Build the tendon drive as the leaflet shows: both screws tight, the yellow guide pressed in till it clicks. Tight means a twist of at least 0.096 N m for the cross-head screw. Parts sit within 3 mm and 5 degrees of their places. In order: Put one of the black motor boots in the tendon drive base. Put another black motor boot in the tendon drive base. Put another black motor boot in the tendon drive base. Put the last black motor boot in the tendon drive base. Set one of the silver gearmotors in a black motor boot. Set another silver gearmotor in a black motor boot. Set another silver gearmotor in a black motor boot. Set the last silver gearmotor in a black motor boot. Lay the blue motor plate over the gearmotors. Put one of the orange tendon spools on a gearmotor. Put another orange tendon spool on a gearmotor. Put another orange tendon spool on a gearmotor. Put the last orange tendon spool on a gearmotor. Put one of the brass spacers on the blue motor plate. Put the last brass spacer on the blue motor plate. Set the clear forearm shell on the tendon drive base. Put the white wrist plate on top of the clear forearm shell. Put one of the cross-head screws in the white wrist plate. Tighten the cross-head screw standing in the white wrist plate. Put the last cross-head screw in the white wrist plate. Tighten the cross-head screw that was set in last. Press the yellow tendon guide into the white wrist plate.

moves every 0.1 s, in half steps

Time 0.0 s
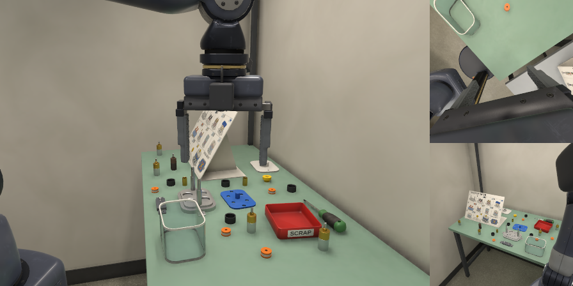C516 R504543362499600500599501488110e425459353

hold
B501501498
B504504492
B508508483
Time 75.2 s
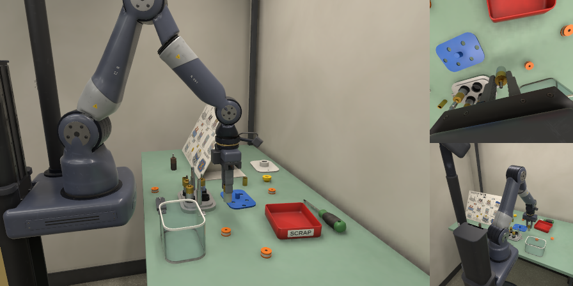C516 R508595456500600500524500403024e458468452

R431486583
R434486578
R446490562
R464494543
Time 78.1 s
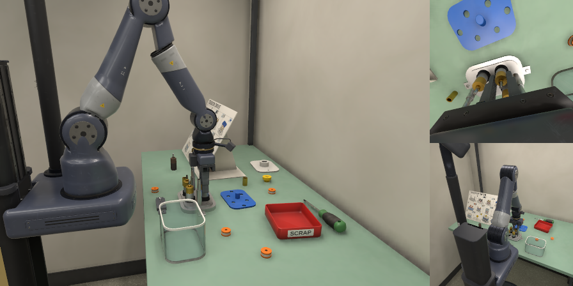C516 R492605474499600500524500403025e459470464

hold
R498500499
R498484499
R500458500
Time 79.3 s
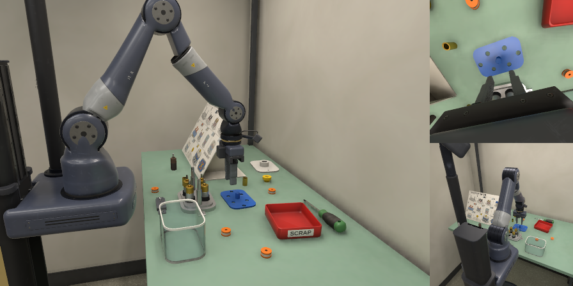C516 R514601482499600500529500404036e467476466

R532510510501498498500
R511504503
hold
R498498499500500500500
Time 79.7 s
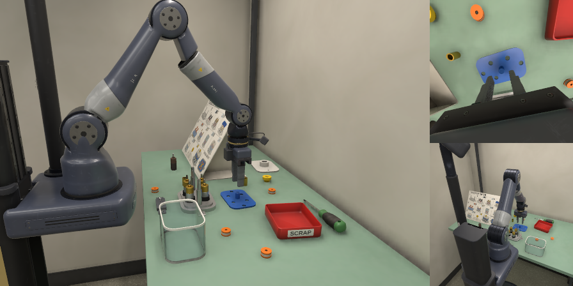C516 R520603483500600500530500405036e470478467

hold
hold
R499520498
R499540498501498502500
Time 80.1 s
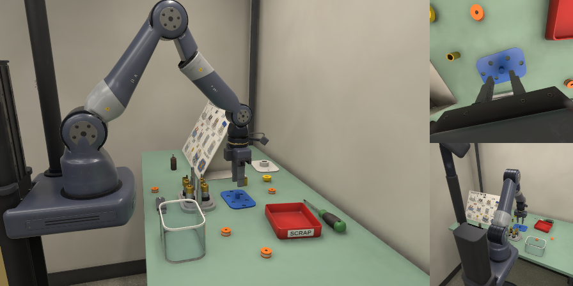C516 R520605483500600500530500405036e471479468

R499544498
R498538499500500500500
R498532499
R498526499
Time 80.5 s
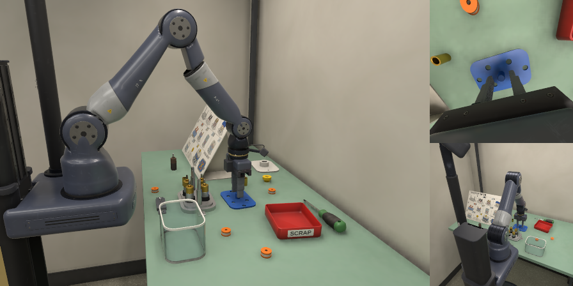C516 R520614483499600500531500405036e476484469

R499514498
hold
hold
R498500499500500500464
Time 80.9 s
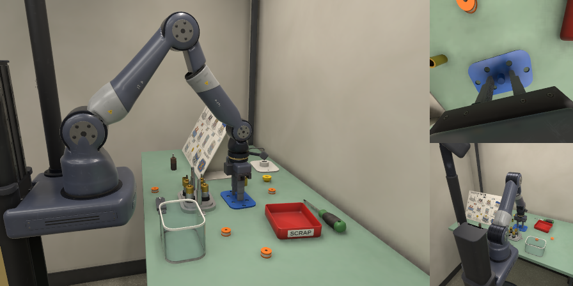C516 R520615483499600500531500405036e477485469

hold
hold
hold
hold
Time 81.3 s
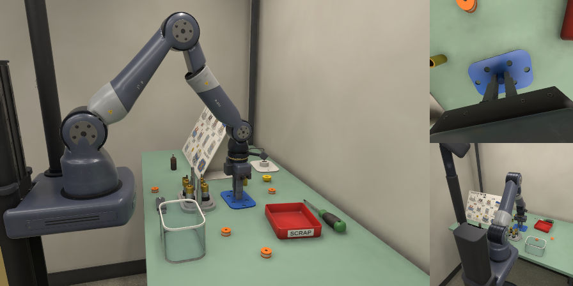C516 R520616483499600500531500405015e477485469

hold
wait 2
R498470499
R496438499500502500500
R485414498
